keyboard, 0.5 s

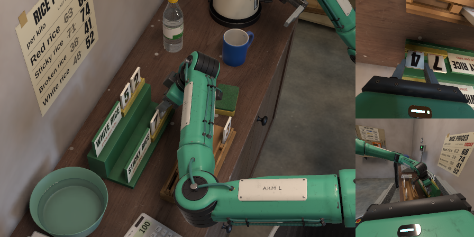R 249 1007 1145, -61 7 -79, -77 -28 57, 110. L -35 1230 1007, -47 86 19, -39 -1 -92, 49. Camera 1316, 0 79 61, 100 0 0

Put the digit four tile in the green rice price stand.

L> d8 r13 s3 z15
